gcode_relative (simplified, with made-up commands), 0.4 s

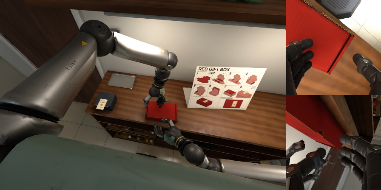R 362 -50 84, 62 56 -55, -78 40 -48, 24, tips 0 -22 145, 23 20 147, 0 20 146, -23 20 147. L 472 15 115, -27 10 -96, -49 84 22, 70, tips 0 44 145, 23 -43 147, 0 -43 147, -23 -48 148. Base. Head 11 55. Camera 126 12 707, 56 11 -82, 19 -98 0

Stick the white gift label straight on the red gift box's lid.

T1 G91 G1 X-0.6 Y-0.1 Z0.2 A0.0 B0.0 C0.0 S24.3
T2 G91 G1 X0.0 Y0.0 Z8.1 A0.0 B0.0 C0.0 S69.4
T2 M100 (ring) 0.0 6.1 -1.5
